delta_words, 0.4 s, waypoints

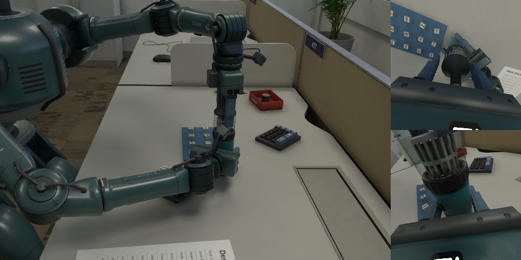R 88 473 829, 33 22 92, 94 0 -34, 53. L 81 366 810, 1 100 0, 18 0 -98, 67. Base. Camera 528, 1 45 89, 100 -2 0

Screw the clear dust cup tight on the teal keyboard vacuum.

R down 1 tipaway 0 close 10 L right 0 ccw 25 close 39 B500500500
